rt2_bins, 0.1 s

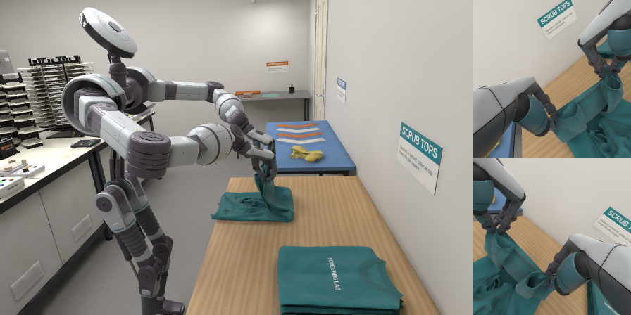R 671 -86 202, 14 3 -99, 97 21 14, 0, tips 18 43 153, 30 61 154, 3 61 154. L 667 101 205, 14 -3 -99, -97 20 -14, 0, tips 20 -46 153, 30 -65 155, 5 -56 152. Base. Camera 717 -1339 763, -13 93 -35, 99 11 -7

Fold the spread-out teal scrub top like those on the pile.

0 128 128 128 128 128 128 255 128 128 128 128 128 128 128 128 128 128 128 128 128 128 128 255 128 128 128 128 128 128 128 128 128 128 128 128
